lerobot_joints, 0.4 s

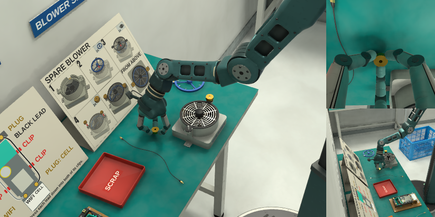R joints -26 21 53 40 -56 106, 445 248 30, 0 0 -100, -13 -99 0, 20, tips 0 -18 152, 15 9 152, -17 10 152. Torso joints 837. Camera -400 712 1076, 61 -36 -70, -57 -82 -7
{"j1.pos": -26.5, "j2.pos": 20.8, "j3.pos": 53.5, "j4.pos": 40.1, "j5.pos": -56.3, "j6.pos": 106.1, "grip.pos": 14, "thumb_x.pos": 0.0, "thumb_y.pos": -17.9, "thumb_z.pos": 152.1, "index_x.pos": 15.5, "index_y.pos": 8.9, "index_z.pos": 152.5, "middle_x.pos": -17.2, "middle_y.pos": 9.9, "middle_z.pos": 151.6, "t1.pos": 837.3}

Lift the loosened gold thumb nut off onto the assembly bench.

{"j1.pos": -26.5, "j2.pos": 21.2, "j3.pos": 51.9, "j4.pos": 40.6, "j5.pos": -55.4, "j6.pos": 105.2, "grip.pos": 3, "thumb_x.pos": 0.0, "thumb_y.pos": -8.7, "thumb_z.pos": 147.9, "index_x.pos": 5.2, "index_y.pos": 0.8, "index_z.pos": 146.4, "middle_x.pos": -8.0, "middle_y.pos": 2.8, "middle_z.pos": 146.5, "t1.pos": 837.4}
